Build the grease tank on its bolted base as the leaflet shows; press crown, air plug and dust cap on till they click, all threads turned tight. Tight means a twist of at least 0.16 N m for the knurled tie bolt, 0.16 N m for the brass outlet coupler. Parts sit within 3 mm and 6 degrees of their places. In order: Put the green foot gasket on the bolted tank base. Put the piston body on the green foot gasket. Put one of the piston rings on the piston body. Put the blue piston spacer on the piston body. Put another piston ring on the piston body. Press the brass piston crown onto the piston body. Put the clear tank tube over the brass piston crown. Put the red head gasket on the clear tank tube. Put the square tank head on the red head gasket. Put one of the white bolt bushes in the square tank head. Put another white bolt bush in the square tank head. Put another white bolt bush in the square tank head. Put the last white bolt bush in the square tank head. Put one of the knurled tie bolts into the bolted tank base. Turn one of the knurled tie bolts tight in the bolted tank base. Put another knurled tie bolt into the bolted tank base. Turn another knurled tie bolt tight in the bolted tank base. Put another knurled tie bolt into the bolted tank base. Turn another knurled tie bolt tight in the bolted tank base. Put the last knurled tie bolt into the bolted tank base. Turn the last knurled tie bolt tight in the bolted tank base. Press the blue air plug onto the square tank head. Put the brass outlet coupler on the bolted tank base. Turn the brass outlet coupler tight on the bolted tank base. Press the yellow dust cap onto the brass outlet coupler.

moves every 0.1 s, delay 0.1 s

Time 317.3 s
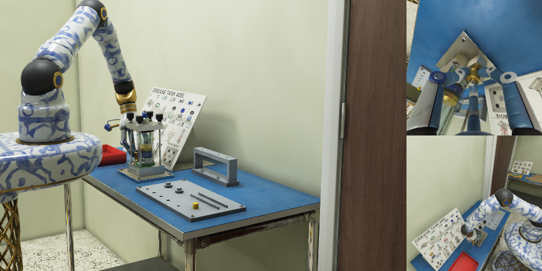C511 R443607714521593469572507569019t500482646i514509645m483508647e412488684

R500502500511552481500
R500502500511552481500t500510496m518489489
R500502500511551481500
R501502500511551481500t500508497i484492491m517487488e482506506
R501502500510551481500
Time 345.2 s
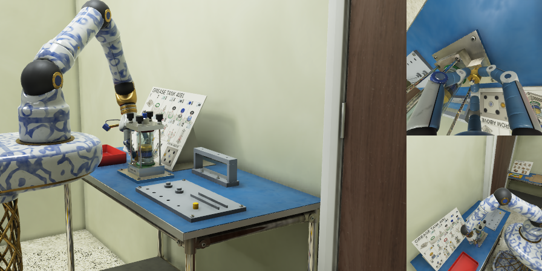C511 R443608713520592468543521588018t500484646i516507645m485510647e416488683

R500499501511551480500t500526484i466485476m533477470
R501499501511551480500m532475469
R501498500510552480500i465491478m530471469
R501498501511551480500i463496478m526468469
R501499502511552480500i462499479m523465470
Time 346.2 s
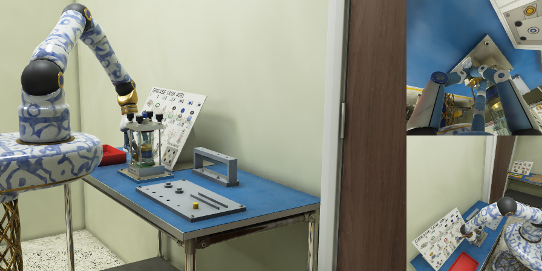C511 R444608715519593469570465438016t500486644i510494641m496521645e399491689

hold
Ri475496482m522470475
Rt500517490i482499488m516473481
R500496497498499499500t500502498i497508499m500483494
Rt500491502i510516505m486491501
R499496497498498499500t500490502i513519506m482493502
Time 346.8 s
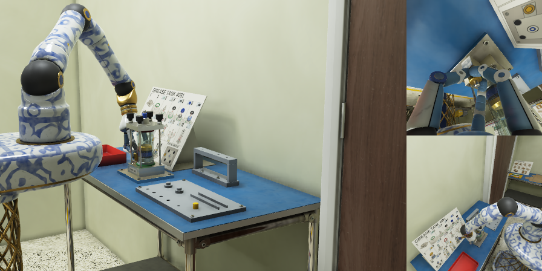C511 R444608714520593469569464438018t500484644i511493640m496521645e399491689

R499497498499498500500t500491503i513520507m483493502
R499500499499496501500t500495501i507514503m488496500
R500501499496487504500t500499500i501504501m496497500
R500500499494477508500i498499499m501499500
R500500499492467512500
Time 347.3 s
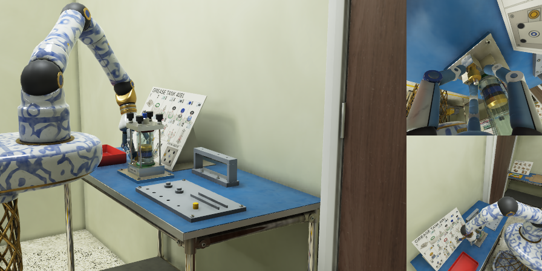C511 R443607714521592468579464450038t500474647i524515647m476512646e399490688

R500500499491458515500t500501500
R500499500491455516500i499499500
R500499500490455516500
R500500499490455516500
R500500499490455516500
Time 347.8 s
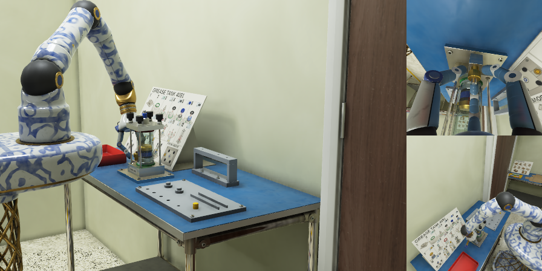C511 R443607713522592468594489531034t500475647i522512646m479513647e407488686

R500500500490455516500
R500499500490455516500
R500499500490455517500
R500500500490456516500
R501500500490455516500
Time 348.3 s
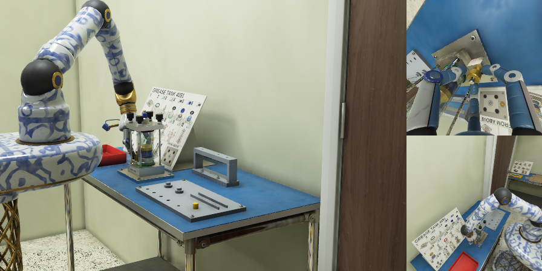C511 R443607713521592468534524591034t500475647i522512646m479513647e416488683

R500500500491458515500
R501500499494474509500
R500500499498491503500
hold
hold
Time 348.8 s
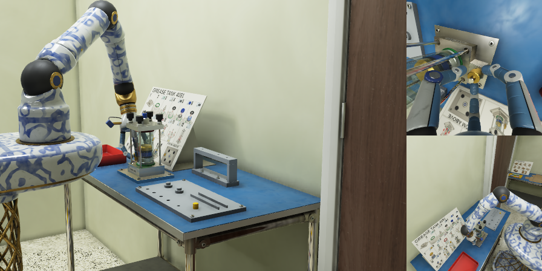C511 R444607713522592468482536592033t500476647i522512646m479513647e422489681

R500500500500501500500t500503500i498499500m502499500
R500499500t500505500i496498500m504497500
R500499500500501500500t500505500i496498500
Rt500505500i496498500m504497500
R500500500500501499500t500501500i496498500m504498500
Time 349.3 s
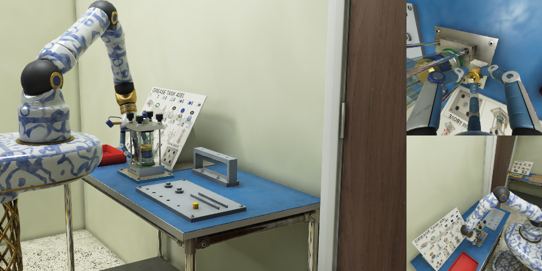C511 R444607713521592468483536592025t500480647i518510647m482510647e422489681

R500500500501503499500i499500500m505498500
R500500500503511496500t500506497i494497497m506497497
R500500499504519493500t500515493i484491491m515492491
R500500499505522492500t500517492i479489488m518489488
R500499500505522492500i480491489m517488489
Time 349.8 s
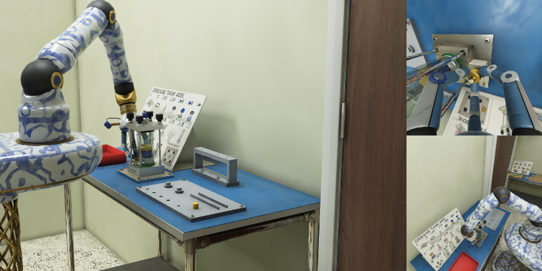C511 R444607713521592468506532595021t500482646i518508646m486511646e420488681

R499499500503514495500i478492488m516486489
Rt500517491i474492486m517482487
R499499501500501500500t500519490i472492484m518480485
Rt500520489i470492483m519479484
Ri470493483
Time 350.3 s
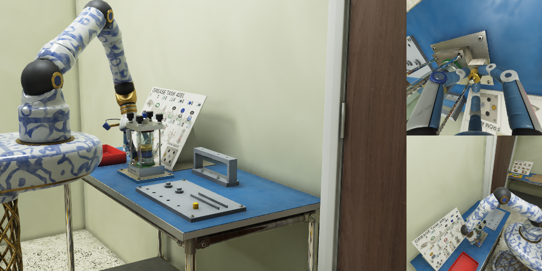C511 R444608713521592468523527593019t500483646i518505645m488512645e418488682

R499499500500502499500m519479484
R499499500502509496500
R499499500504515494500i470495483m518478484
R499498501503512496500i469496484m517476484
R500498500
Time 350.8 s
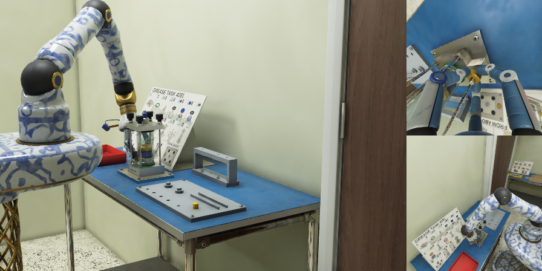C511 R443608713521592468537522590019t500483646i517504645m487513646e417488683

Rt501520489i471499485m517474483
hold
Rt501520489i470501485m517472483
hold
R501497500t501520489i470502484m516471482
R501496500
Rt501520489i469503485m516470482
hold
Rt501520489i469504485m515469482
Rt501520489i469505485
R501496500501506497500t501520489
R501496500503514494500t501520489
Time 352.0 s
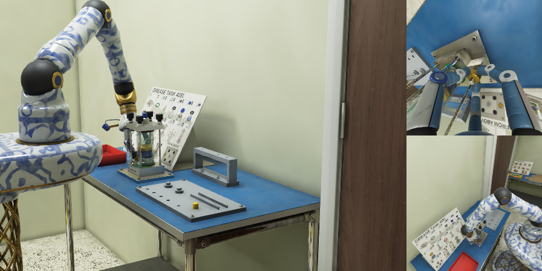C511 R443608713521593468539522590019t500483646i516504645m487512646e417488683

R501497500503515494500t501520489
R501497499502509497500t501520489m515469481
Rt501520489m515468481
R502496499500502499500t502519489
Rt502519489
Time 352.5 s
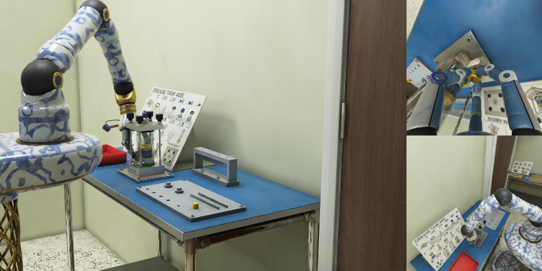C511 R443608713521593468553516583018t500484646i516503645m488514646e415488683

Rt502519489
Rt501510495i484499493m512484491
Rt500501500i499500500m501500500
Rt500499500i500501500m499500500
R501497500t500498500i500502500m497500500
Rt500498499i499502499m497500500
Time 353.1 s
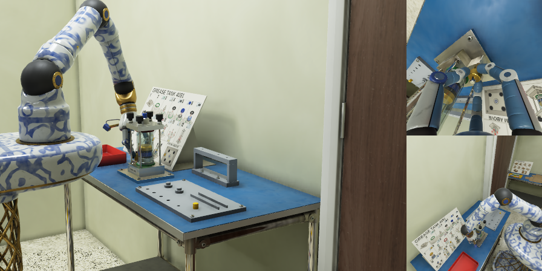C511 R443607713521592468554516583023t500482646i520503646m488516646e415488683

Rt500498499i500502499m497500500
R499495502t500495500i502506500m494500500
R497487504i503507500m494498500
R495480507t500496501i502507501m495498501
R494474509i500504501m497498501
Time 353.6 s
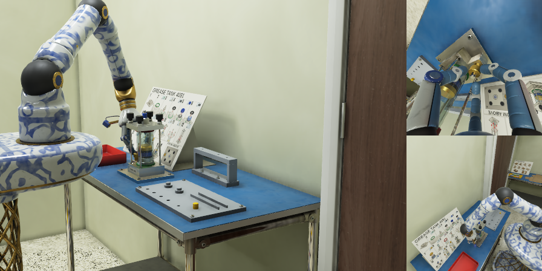C511 R443603715521592468555516582032t500476646i522509646m481515646e414486682

R492466512500500501500
R490458515501499501500m499499500
R489452517
R489451517500500501500
R487451512500500501500
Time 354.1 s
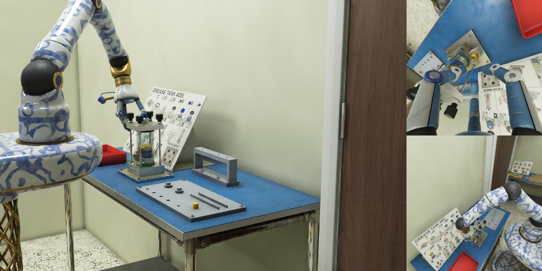C511 R437581723521593470554515583034t500475647i522512647m479513647e410478677

R485453501501499501500
R483464483
R484484463500500501500
R486499452500500501500
R489507448501500501500
